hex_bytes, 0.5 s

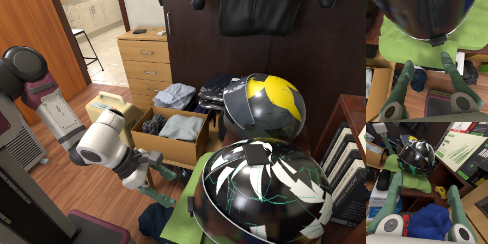R -128 364 -90, 68 3 73, 70 -31 -64, 100. L -71 449 303, 62 78 -1, -1 0 -100, 62. Camera 577, -5 62 79, 100 8 0

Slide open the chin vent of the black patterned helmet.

8008007FE7FF8008000008A69CBAD581B8A47E97BF
